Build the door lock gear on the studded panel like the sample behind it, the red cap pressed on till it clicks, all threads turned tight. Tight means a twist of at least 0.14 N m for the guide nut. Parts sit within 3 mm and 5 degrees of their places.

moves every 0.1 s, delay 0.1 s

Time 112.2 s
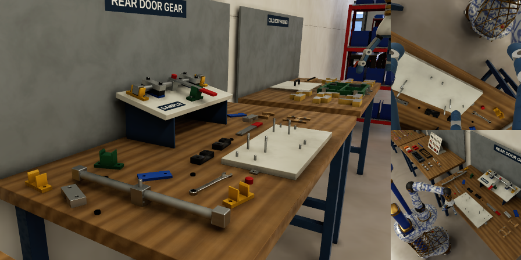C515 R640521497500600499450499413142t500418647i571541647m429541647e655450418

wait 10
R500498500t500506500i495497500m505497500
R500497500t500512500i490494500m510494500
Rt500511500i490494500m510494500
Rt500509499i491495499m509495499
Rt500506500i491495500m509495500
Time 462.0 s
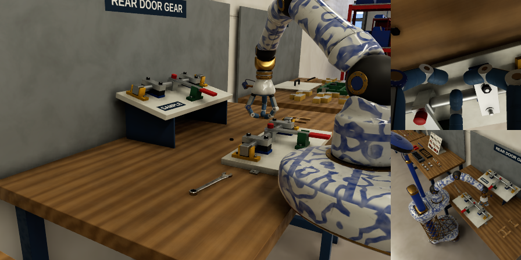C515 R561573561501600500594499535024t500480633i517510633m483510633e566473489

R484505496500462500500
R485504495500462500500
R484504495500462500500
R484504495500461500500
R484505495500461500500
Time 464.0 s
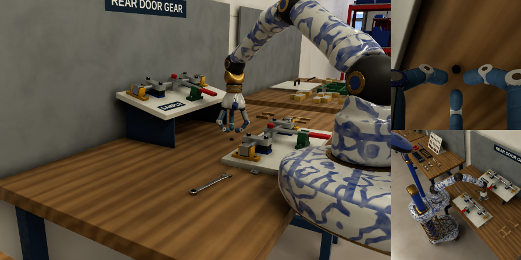C515 R534584553500600500415500553024t500480633i517510633m483510633e568479493

R500505500500505500500
R500509500500511500500
R499513501500515500500
R500516501501515500500
R500516500501510500500
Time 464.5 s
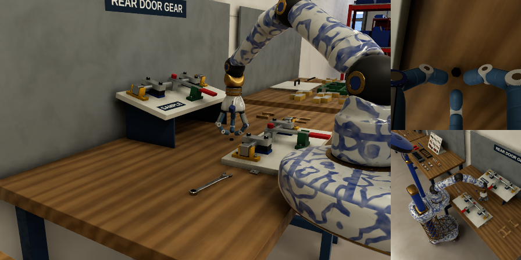C515 R534588553500600500425500567024t500480633i517510633m483510633e565482494

R500514500500505500500
R500509500
hold
hold
Rt500505500i496498500m504497500
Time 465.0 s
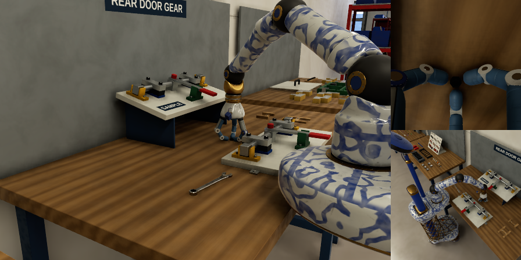C515 R534593554500600500430500572024t500480632i517510632m483510632e564484495

hold
Ri496498500
Rt500503500i496498500m504498500
Rt500503500i496498500m504498500
Rt500503501i496498501
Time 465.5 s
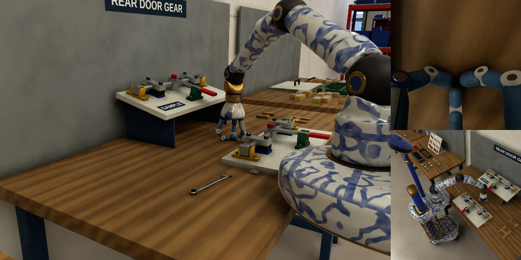C515 R534593554500600500430500572011t500487632i511507632m489507632e564484495

Rt500499500i500499500m501500500
Rt500501499i497498498m503498498
Rt500503497i495497495m506497495
Rt500504497i494496495m506496495
Ri494497496
Rm505497497
Ri495497497
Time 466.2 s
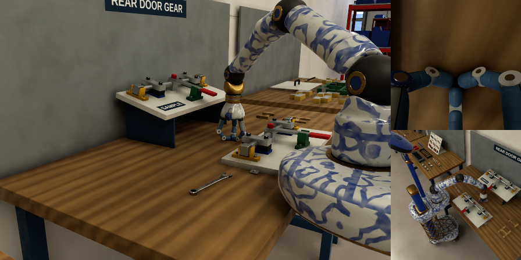C515 R534593554500600500430500572009t500487631i511506631m490506631e564484495

hold
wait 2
R500492500
R501483500500499500500
R505471500500494500500
R511465501500488500500
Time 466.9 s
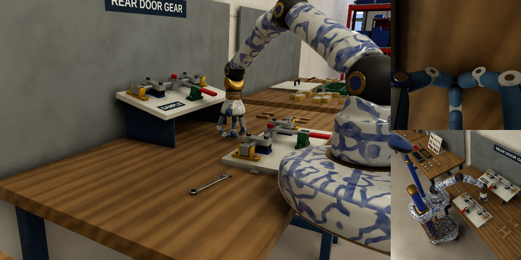C515 R535586554500600500428500569009t500487631i511506631m490506631e566480493

R520471502500480500500
R526482503500472500500
R528490503500469500500e528491502
R529493502500469500500
R529494503500469500500
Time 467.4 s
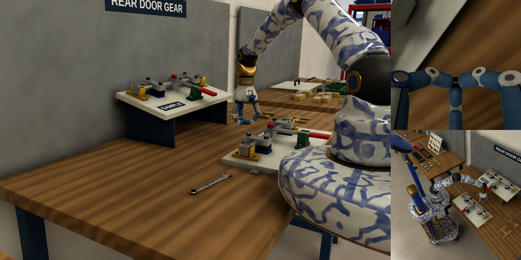C515 R548577555499600500404499527009t500487631i511506631m490506631e579472492

R529494503500469499500
R529494503500469499500
R529494502500468500500
R528493503500468500500
R528493503500469499500
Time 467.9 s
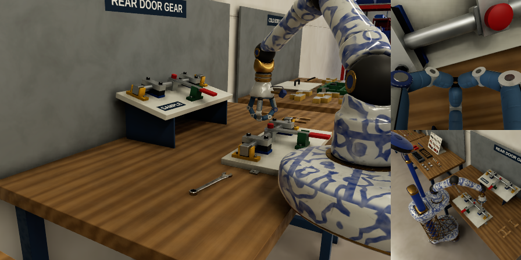C515 R563573556500600500405500469009t500487631i511506631m490506631e592470492

R528494502500469499500
R529495502500469500500
R529496503500469500500
R527497503500471500500
R519502502501479500500
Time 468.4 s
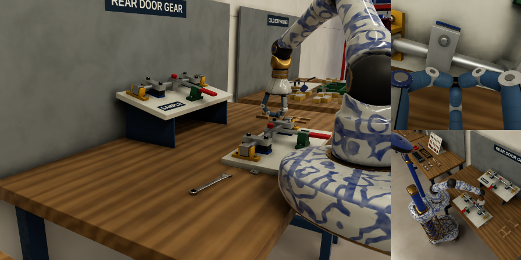C515 R579571557500600500437500422009t500487631i511506631m490506631e604470490

R511506501501487500500
R505505500500494500500
hold
hold
hold
R510500500500500499500
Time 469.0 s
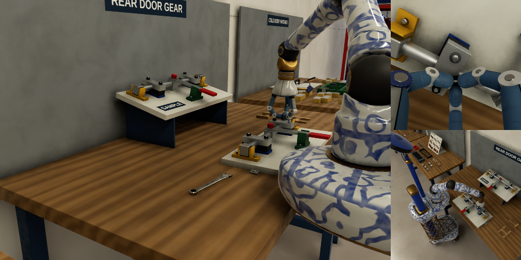C515 R582573557500600500447500415008t500487631i510506631m490505631e606470491

R519500500
R518501499
R511503499
R505505500
R502505500
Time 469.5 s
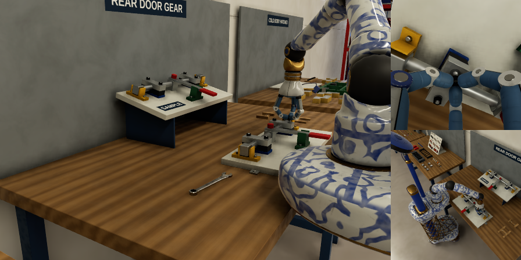C515 R588574557500600500447500415008t500487631i510506631m490505631e609471490

hold
R500501500
hold
hold
R500501500499524500500
R500501500499548500500
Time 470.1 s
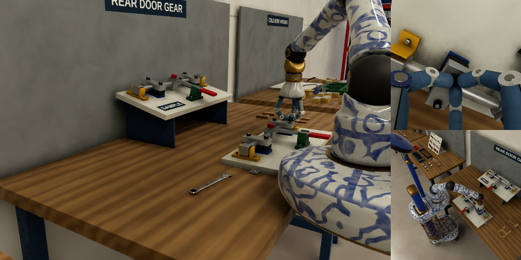C515 R588574557500600500436500423008t500487631i510506631m490505631e608471490

R500501499500558500500
R501501499500559500500
R501501499500559500500
R501501499500559500500
R501501499500560500500e486498500
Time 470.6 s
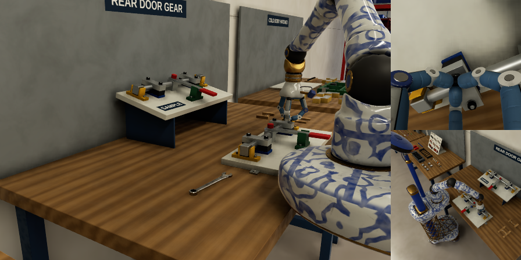C515 R588574557500600500402500519008t500488631i510506631m490506631e599468490

R500501498499560500500
R500501498499559500500
R500501498500559500500
R500501498500559500500
R500501499500559500500m505496496
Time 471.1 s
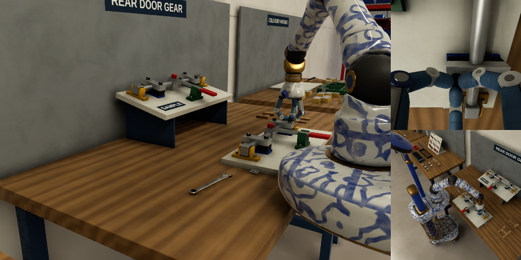C515 R588574557500600500472500596008t500488631i510506631m489506631e591467489

R500501499500560500500
R500501499500560500500
R500501499500559500500
R500500499500559500500
R500500499500559500500
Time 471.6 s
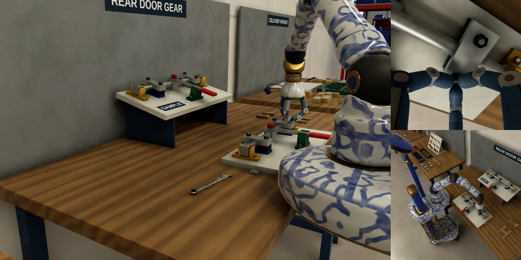C515 R588574557501600499572500569008t500488631i510506631m490506631e581468489

R499500500500559500500
R499500500501560500500
R500500500501559500500
R500500500500558500500
R500500501500559500500e487506501
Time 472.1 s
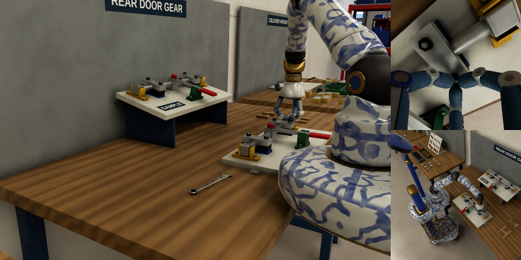C515 R588574557500600499594500467008t500488631i510506631m490506631e572471489

R500500501501559500500
R501500501501558500500
R501500501500558500500
R501500501500555500500t500503499
R501500501500535499500
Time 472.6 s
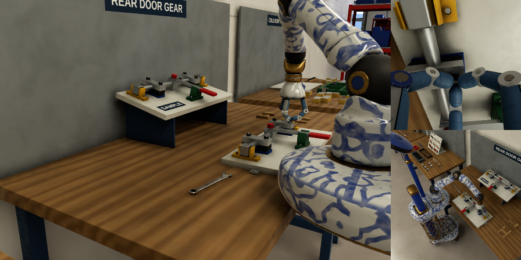C515 R588574557500600500510500400008t500488631i510506631m489506631e565475489

Rm506496496
hold
hold
R499500501t500501499i498498498m503498498
R498500501500497500500t500500499i499500500m501500500
R498500501500493500500t500499500i501500500m499500500
